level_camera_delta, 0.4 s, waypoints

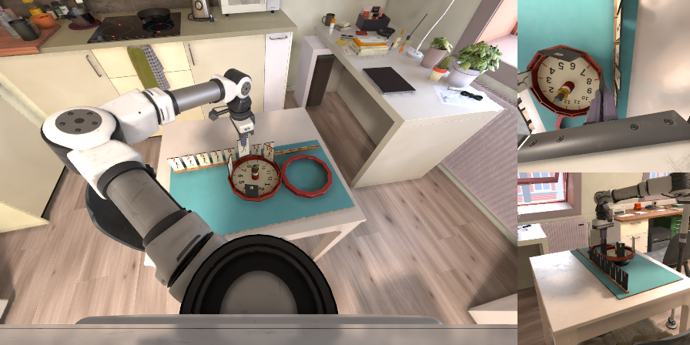R -59 508 509, 0 100 0, -41 0 91, 3. Base. Head 0 54. Camera 1421, 0 81 59, 100 0 0

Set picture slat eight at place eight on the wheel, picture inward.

R504503497500500500498
